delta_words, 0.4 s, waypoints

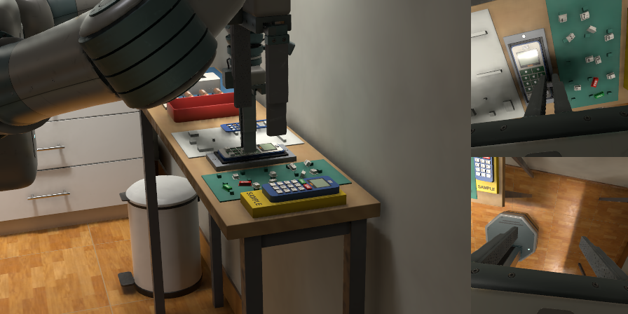R 22 300 1015, 0 100 0, 30 0 -95, 128. L 10 511 1496, 1 100 0, 23 0 -97, 13. Camera 555, -1 34 94, 100 3 0

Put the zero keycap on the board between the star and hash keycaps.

R right 0 tipaway 0 L left 29 down 3 away 26 ccw 3 close 2
